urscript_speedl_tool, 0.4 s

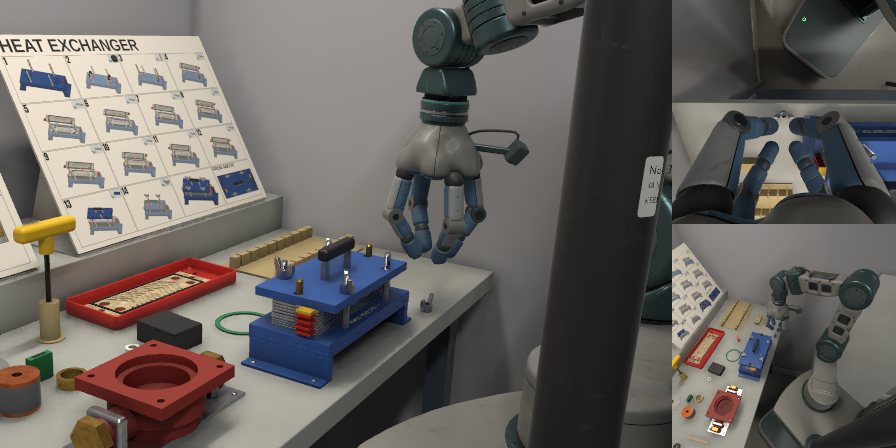R 139 278 954, 0 100 0, -96 0 -28, 27, tips 0 -23 157, 23 0 158, 0 22 157, -23 0 157. Base. Camera 369, 1 26 97, 100 -5 0

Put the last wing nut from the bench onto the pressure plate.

speedl(in_tool([0.000, -0.001, 0.138, 0.00, 0.00, -0.04]), a=5)
rq_move(212)
set_thumb([0.000, 0.000, 0.000])
set_index([0.000, 0.000, 0.000])
set_middle([0.000, 0.000, 0.000])
set_ring([0.000, 0.000, 0.000])
set_base([0.000, 0.000, 0.000])
